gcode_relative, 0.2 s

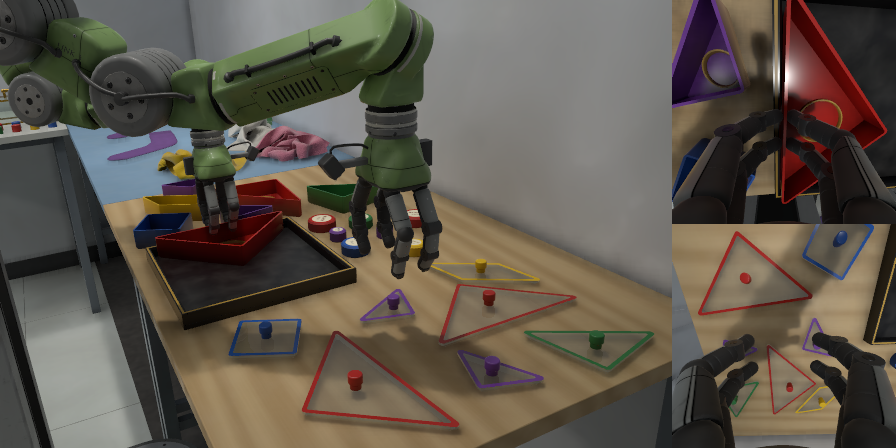R 411 -454 135, 0 0 -100, 0 100 0, 64, tips 18 -40 147, 18 40 147, -18 40 147, -18 -40 147. L 310 -1 43, 0 -9 -100, 1 -100 9, 3, tips 18 10 146, 18 -9 146, -18 -9 146, -18 9 147. Base. Camera 57 -1049 444, 39 84 -36, 90 -44 -5

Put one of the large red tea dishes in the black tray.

T1 G91 G1 X0.0 Y0.0 Z0.0 A0.0 B0.0 C0.0 S64.9
T2 G91 G1 X0.0 Y0.0 Z0.8 A0.0 B0.0 C0.0 S17.6
T2 M100 (thumb) 0.0 4.9 0.0
T2 M100 (index) 0.0 -4.6 0.0
T2 M100 (middle) 0.0 -4.6 0.0
T2 M100 (ring) 0.0 5.5 0.0
